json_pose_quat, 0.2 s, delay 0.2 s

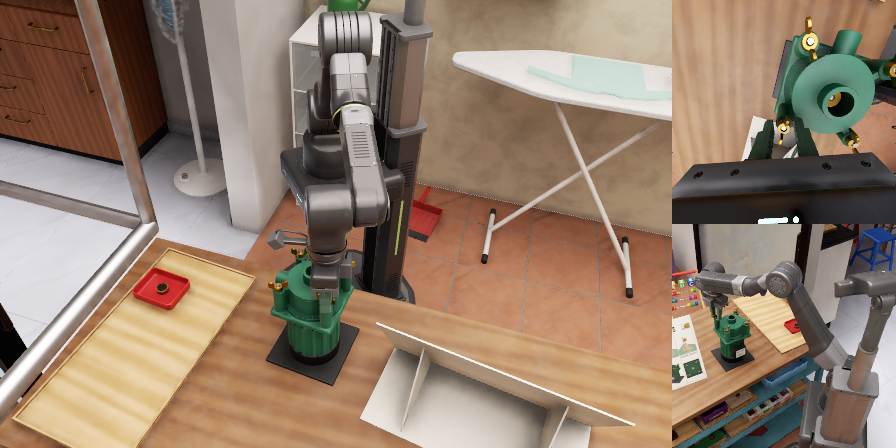R 302 585 237, 0 0 -100, -42 -91 0, 26. Base. Camera 552 1203 1037, -29 -68 -67, -92 38 2
{"arm": {"position": [0.302, 0.585, 0.237], "rotation": [0.000, -0.976, 0.217, -0.001], "gripper": 0.026}, "base": [0.000, 0.000, 0.000]}

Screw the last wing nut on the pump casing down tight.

{"arm": {"position": [0.309, 0.586, 0.263], "rotation": [0.000, -0.980, 0.200, -0.001], "gripper": 0.000}}
